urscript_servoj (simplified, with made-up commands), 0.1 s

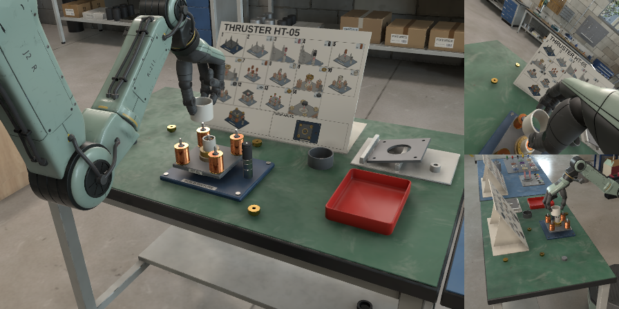R joints -19 7 121 -2 -91 3, 554 182 168, 1 1 -100, 96 28 1, 47, tips 20 22 149, 31 88 150, 8 89 150, -13 51 67. Torso joints 718. Base. Camera -88 -589 565, 61 64 -47, 71 -71 -5
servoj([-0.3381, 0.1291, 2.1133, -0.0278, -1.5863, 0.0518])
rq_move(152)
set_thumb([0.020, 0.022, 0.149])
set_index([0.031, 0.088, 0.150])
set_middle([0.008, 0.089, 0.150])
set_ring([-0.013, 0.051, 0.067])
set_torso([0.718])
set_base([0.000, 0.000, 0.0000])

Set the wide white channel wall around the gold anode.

servoj([-0.2884, 0.0756, 2.1378, -0.0115, -1.5613, 0.0183])
rq_move(185)
set_thumb([0.021, 0.031, 0.147])
set_index([0.030, 0.083, 0.150])
set_middle([0.008, 0.085, 0.149])
set_base([0.000, 0.000, 0.0002])
